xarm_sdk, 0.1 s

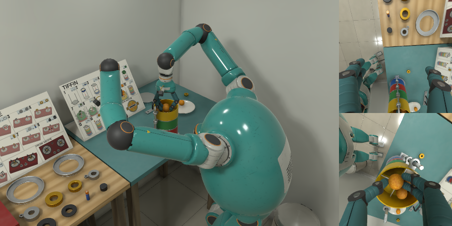R 356 -58 1085, 0 -1 -100, 98 18 0, 27, tips 0 -23 145, 12 21 147, -12 21 147. L 463 203 1149, 1 0 -100, 90 -43 1, 126, tips 0 75 146, 12 -74 147, -12 -74 147. Base. Camera -191 1120 1945, 34 -75 -57, -91 -41 0
right.set_servo_cartesian([355.7, -57.6, 1085.0, -179.8, 0.5, 100.5])
right.set_gripper_position(184)
right.move_thumb(0.0, -23.5, 145.3)
right.move_index(11.5, 20.8, 146.5)
right.move_middle(-11.5, 21.2, 146.9)
left.set_servo_cartesian([463.4, 203.1, 1148.9, 179.4, -0.2, 64.6])
left.set_gripper_position(850)
left.move_thumb(0.0, 75.3, 145.6)
left.move_index(11.5, -73.9, 146.7)
left.move_middle(-11.5, -73.6, 146.6)
base.move(0.0, 0.0, 0.0)

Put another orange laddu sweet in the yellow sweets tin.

right.set_servo_cartesian([355.6, -57.6, 1077.0, -179.8, 0.3, 100.5])
right.set_gripper_position(85)
right.move_thumb(0.0, -20.4, 144.3)
right.move_index(11.5, 19.8, 146.5)
right.move_middle(-11.5, 18.1, 146.0)
left.set_servo_cartesian([463.4, 203.0, 1148.6, 179.4, -0.2, 64.6])
left.move_thumb(0.0, 74.6, 145.4)
left.move_index(11.5, -73.1, 146.6)
left.move_middle(-11.5, -73.7, 146.5)
base.move(0.0, -0.1, 0.0)
